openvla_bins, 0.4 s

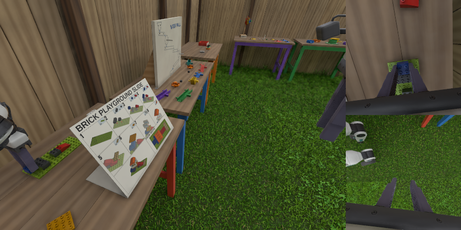R 347 31 366, 0 83 55, 50 -48 72, 38. L -551 198 626, 0 83 56, -94 -19 29, 30. Base. Camera 552, 0 -83 -56

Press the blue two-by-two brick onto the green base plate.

128 128 128 128 128 128 77 129 130 129 128 128 128 0 128 128 128
